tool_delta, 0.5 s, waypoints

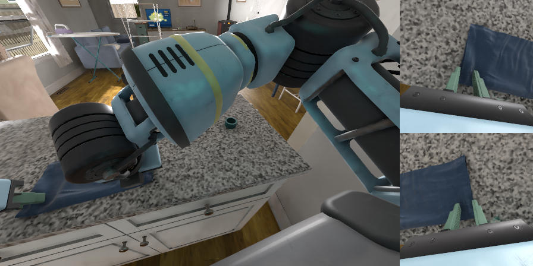R -147 307 185, -13 92 38, 95 0 32, 28. L -377 307 108, -13 92 38, 95 0 32, 28. Camera 1251, 0 69 73, 100 0 0

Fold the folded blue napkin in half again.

R513500470500500500500 L513500470500500500500
